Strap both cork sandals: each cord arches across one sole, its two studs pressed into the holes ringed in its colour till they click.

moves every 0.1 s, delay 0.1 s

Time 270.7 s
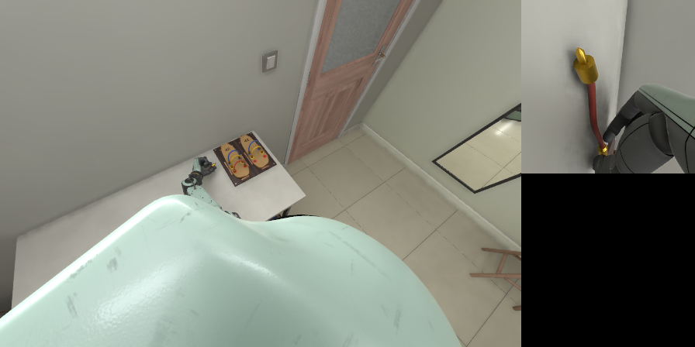C560 R425724393556557560427500568010t520536649i520577651m508552589r486548580e471651283 E543560

Rt500505500i501493500
Rt500505500i501492500
R501501500t500505500i501492499
Rt500503499i501493498
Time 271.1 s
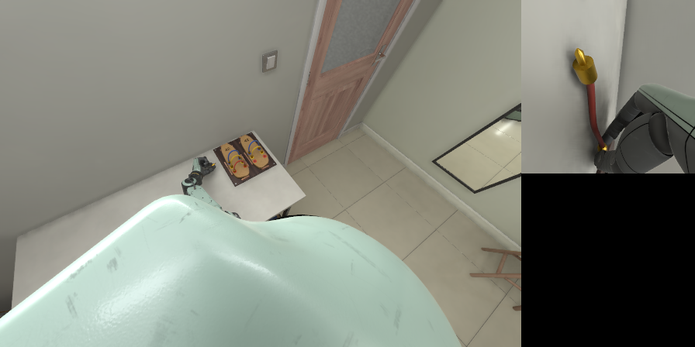C560 R425723393556557560427500568002t520541649i521572652m508552590r486548580e471651283 E543560

R501501500500501500500t501510496i502487495m500500497r500500498
Rt501517494i503481493m500499496r500500496
Rt502520493i504479492
Rm500500496r500500496
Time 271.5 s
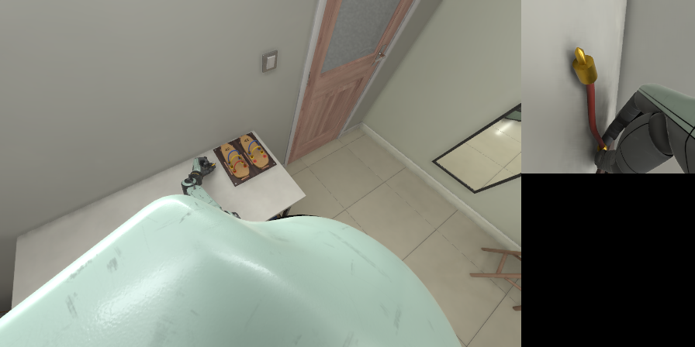C560 R425723393557557560428500569000t520542648i521569651m508552586r486548577e470651284 E543560

R501498500m500500496r500500497
R501494499m500500496r500500497
R500489500t502516495i502482494m500500496r500501497
R500487500t501510497i501488496m500500496r500501497
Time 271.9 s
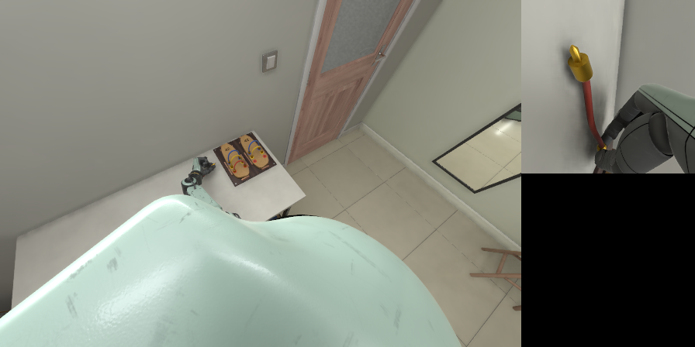C560 R426722393557557559428500569000t520542648i523569651m508552582r486548573e471651283 E543560

R500492500t501508498i501490497m500500496r500501497
R500497500m500501497r500501497
hold
Rt501510497m500502499r500501498
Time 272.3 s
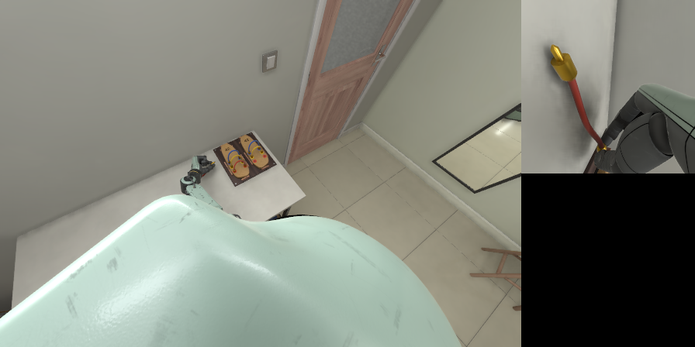C560 R425719393557557559428500569001t520541649i522569651m508553577r486550569e472652282 E543560

R499498499
R493486497
R487473494500501501500
R486463492500502502500
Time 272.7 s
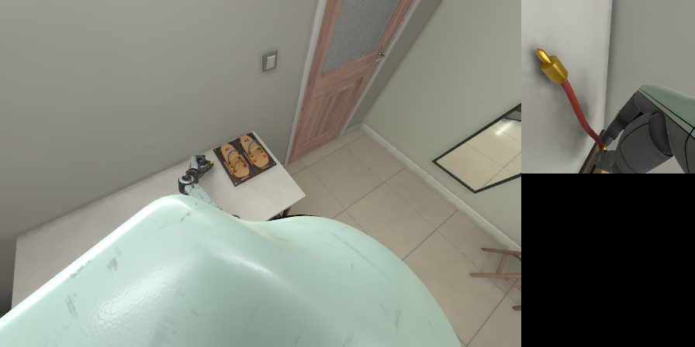C560 R423715392557557559428500569001t520541649i522569651m508554576r486551567e472653281 E543560

R490460490500504502500m500500499r500501500
R498463485499505504500t502512497i502488496
R509470479499506505500t502514496i502486495
R521482474500506504500t502516495i502484494
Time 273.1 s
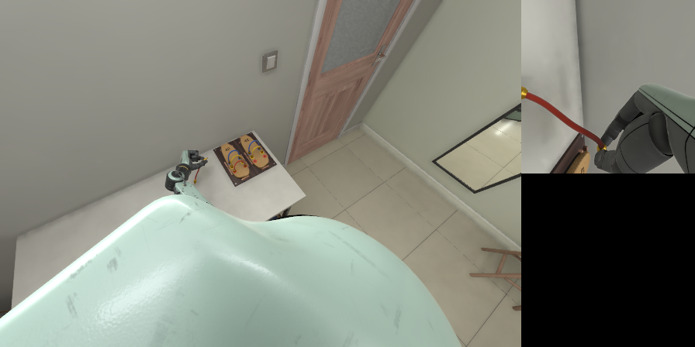C560 R421698386557561555432497573001t520541649i522569651m508554575r486552567e473655277 E543560

R530492471500505502500t502518494i502482493
R535498471500504501500t502520493i503481493
R537499474500504501500t503520493
R541500481499505502500
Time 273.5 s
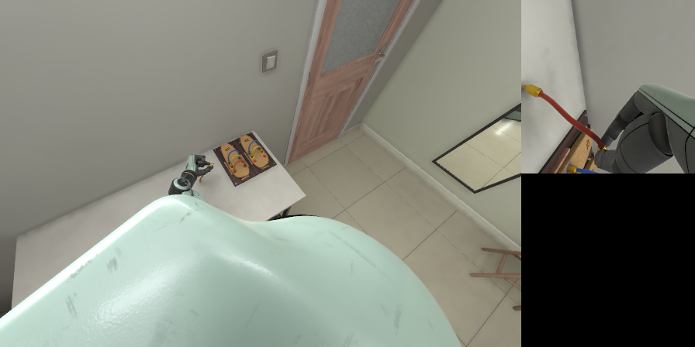C560 R433695373557564552437494577001t520542649i521569651m508554575r486552567e484661266 E543560

R544501490499506503500
R545503500500506503500
R545504507500505502500
R544506510499505502500t502516495i503483494
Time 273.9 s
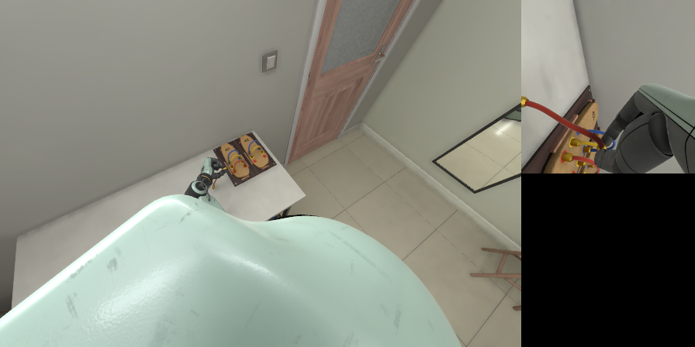C560 R452695370558567547443492582000t520542648i521569651m508554575r486552567e496665257 E543560

R544507512500504503500t502518494i503481493
R543507514501505505500t502519493
R541508515501505508500
R537509516502504514500
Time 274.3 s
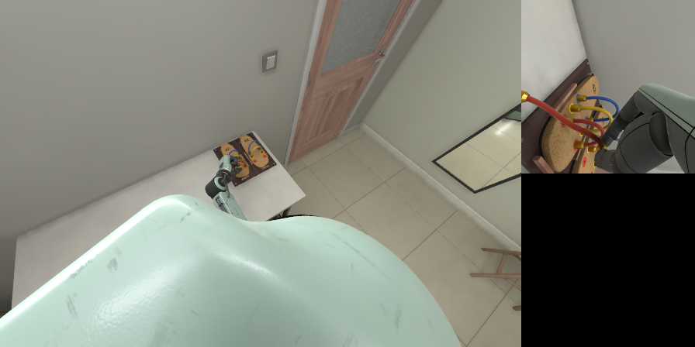C560 R472699376556571543450488586000t520542648i521569651m508554575r486552567e502666254 E543560

R533513516503503519500
R528521515501503519500
R522528513497502518500
R514530510495501514500
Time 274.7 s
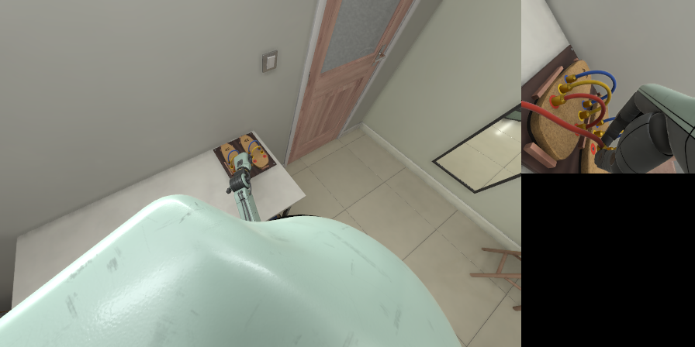C560 R485707383537584541459475588000t520542648i521569651m508554575r486552567e505666252 E543560

R508528507495499509500
R504521504495499505500
R502513502496499503500
R500505501
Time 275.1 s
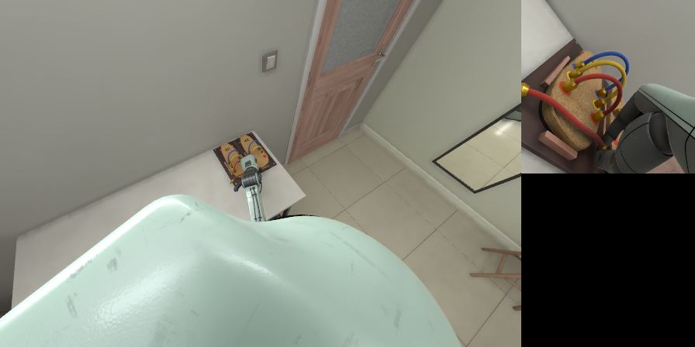C560 R488718385525591534462477589000t520542648i521569651m508554575r486552567e505666255 E543560

Rt502514496i502486495
Rt501509498i501491497
hold
Rt501507498i501493498
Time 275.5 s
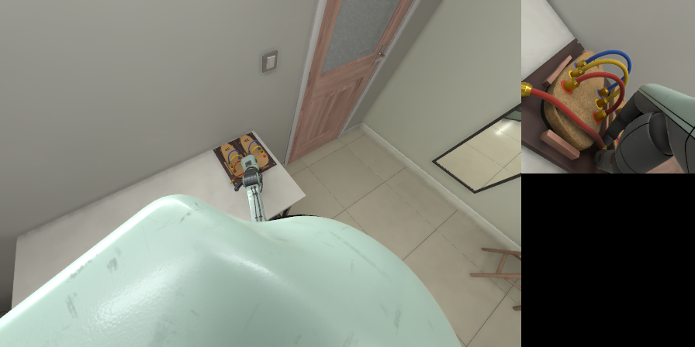C560 R487719385525591533461478589001t520541649i521569651m508554575r486552567e505666256 E543560

Rt500503499i500497499
Rt500500499i500500499
Ri500501500
Rt500499500
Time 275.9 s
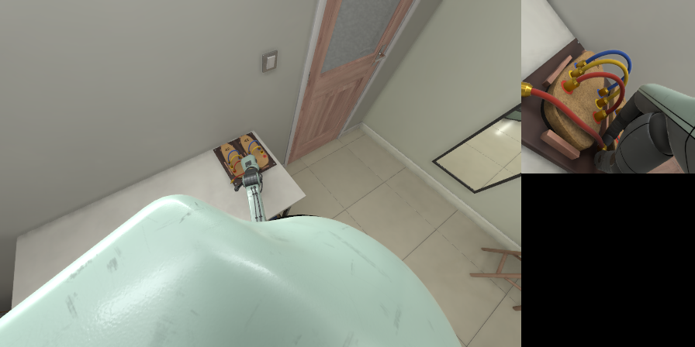C560 R487719385525591533461478589003t520540648i521571650m508554575r486552567e505665256 E543560

Ri500501500
Rt500497500i499502499
Rt500494500i499507499m500498503r500499503
Rt500493500i499508500m500499505r500499506
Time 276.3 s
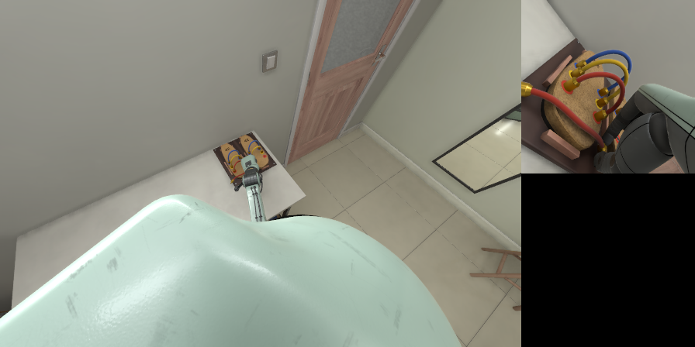C560 R487719385525591533461478589006t520538648i521573650m508554575r486552567e505665256 E543560

Rt500496500i500505500m500499509r500499506
R500500500500500499500t500499500i500502500m500500508r500499507
R500496499501500496500m500500504r500499506
R501492498502499493500m500500503r500498505
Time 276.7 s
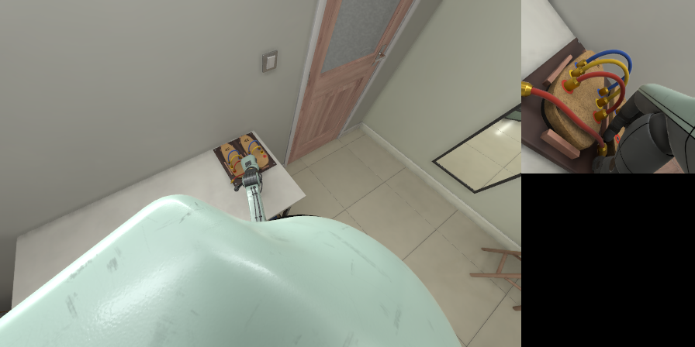C560 R488719385526591534461478589014t520533648i521579650m508552585r486550576e505665256 E543560

R501491498503499491500i500499500m499500503
R501491498503499492500
Rm500500503
hold
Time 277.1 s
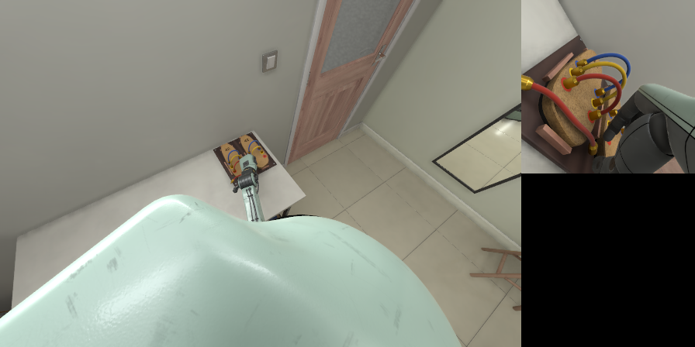C560 R488715385535586538457479588013t520533649i521579650m508552588r486548580e505666255 E543560

R500500500500500499500
hold
hold
R500500499504501505500
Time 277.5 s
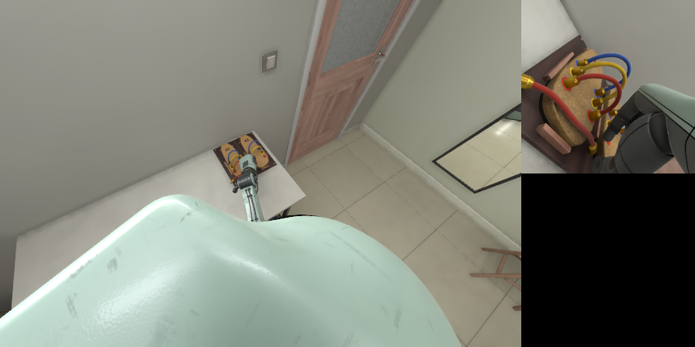C560 R488715384536585538457480588013t520533649i521579650m508552590r486548580e505666254 E543560

R499502499507501508500
R499506499506501507500
R498508501504501505500
R498509502
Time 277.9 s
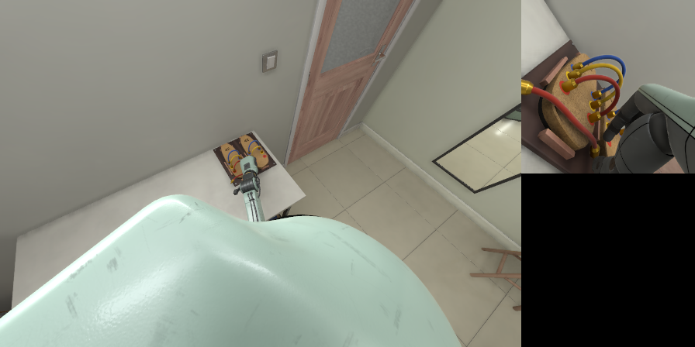C560 R487716385529585544461469587013t520533649i521579650m508552590r486548580e506666252 E543560

R498509503501500501500
hold
hold
Rt501501500i500499500
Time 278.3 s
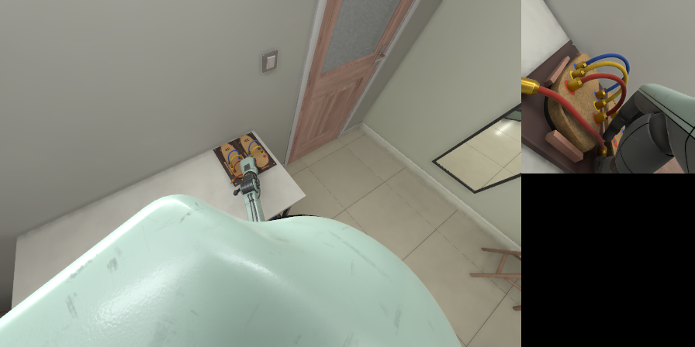C560 R487719386528585545461467586012t519534648i521579650m508552590r486548580e506666252 E543560

Rt501504500i500495500
R500501500
Ri500495500
Rt500503500i500495500
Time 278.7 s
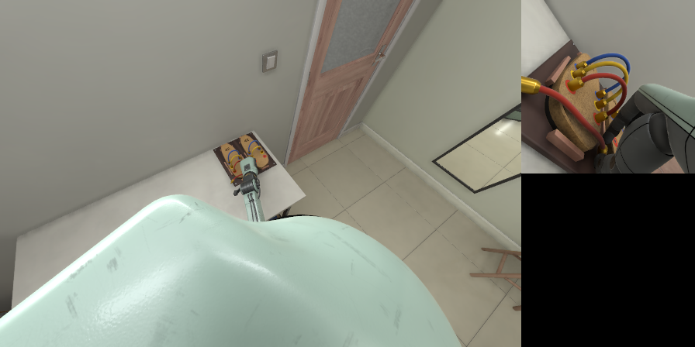C560 R487719385528585545461467586006t519538648i521574650m508552590r486548580e506666252 E543560

Ri500495500
Rt500503500i501495500
Rt500499500i500498499
Rt501506498i501492497m500500498r500501499
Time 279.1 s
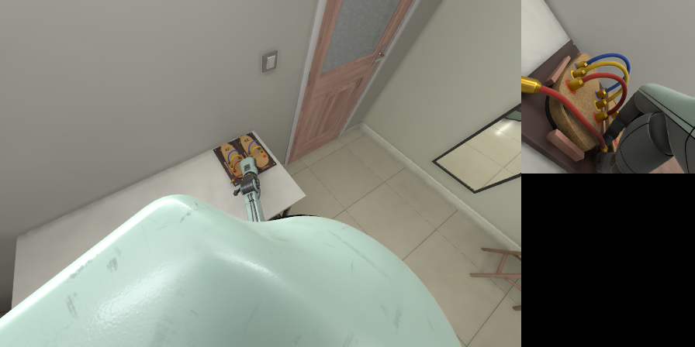C560 R487719385528585545461467586003t519539648i521570651m508552590r486548580e506666252 E543560

Rt502514496i503486495m500499496r500500496
Rt502519494i503483494
R499497499m500500496r500500496
R499494499i502483493m500500496r500500497
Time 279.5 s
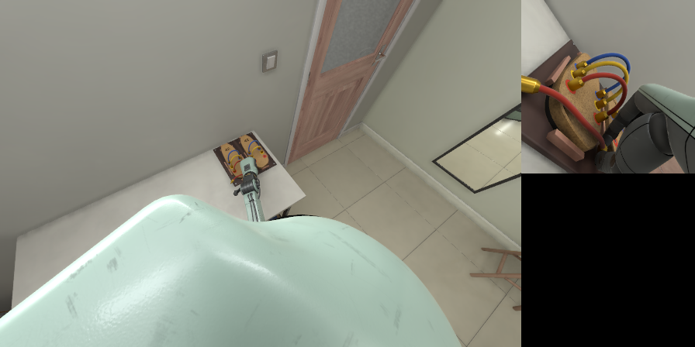C560 R487719385528585545462467586000t519541648i522568650m508551586r487548576e506666252 E543560

R498491498m500500496r500500497
R497489498t503517495m500500496r500501497
R498493498
Ri503483494m500500496r500501497
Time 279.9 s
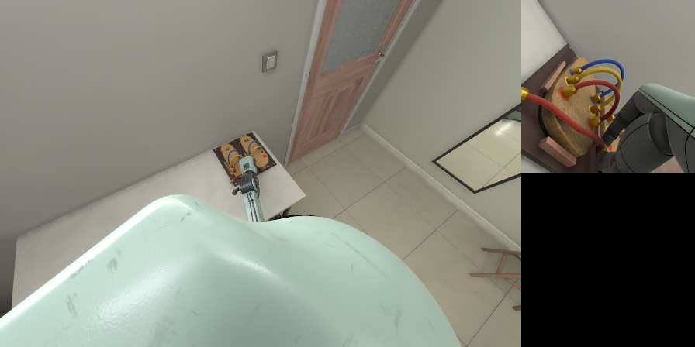C560 R486715385527585545461467586000t518541648i522568650m508552581r486549572e506666251 E543560

R500500500
Rm500501497r500501497
hold
R499498499499500499500
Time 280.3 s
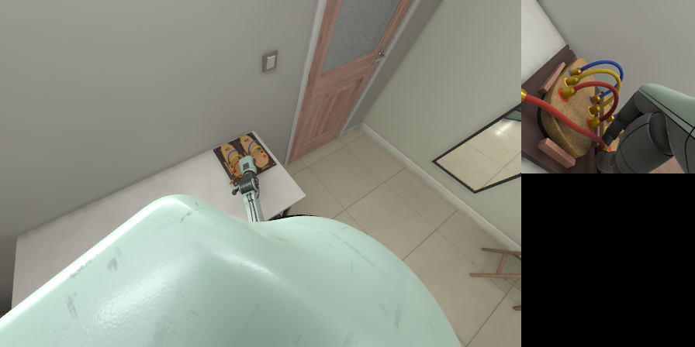C560 R486715385527585545461467586000t518541648i522568650m508552577r486550569e506666251 E543560

R493486495497502497500t504517494m500501499r500501499
R487473492494503496500
R485463490491504497500
R487457489489504498500
